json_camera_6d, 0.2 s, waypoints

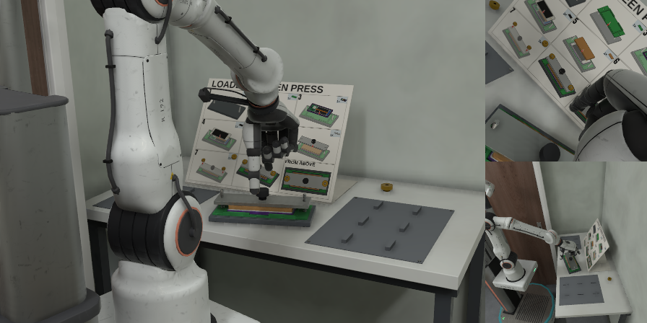R 45 30 1420, 3 96 29, 23 -29 93, 99, tips 22 -15 175, 22 148 177, 8 61 110, -14 57 94, -31 56 84. Base. Camera 519, -3 -96 -27
{"arm": {"position": [0.045, 0.030, 1.420], "rotation": [-0.973, -0.042, 0.228, 0.230, -0.288, 0.930], "gripper": 0.099, "thumb": [0.022, -0.015, 0.175], "index": [0.022, 0.148, 0.177], "middle": [0.008, 0.061, 0.110], "ring": [-0.014, 0.057, 0.094], "little": [-0.031, 0.056, 0.084]}, "base": [0.000, 0.000, 0.000]}

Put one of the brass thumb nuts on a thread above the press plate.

{"arm": {"position": [0.045, 0.025, 1.418], "rotation": [-0.973, -0.042, 0.228, 0.230, -0.288, 0.930], "gripper": 0.099, "thumb": [0.022, -0.015, 0.175], "index": [0.022, 0.148, 0.177], "middle": [0.009, 0.062, 0.105], "ring": [-0.014, 0.057, 0.094], "little": [-0.030, 0.056, 0.084]}, "base": [0.000, 0.000, 0.000]}
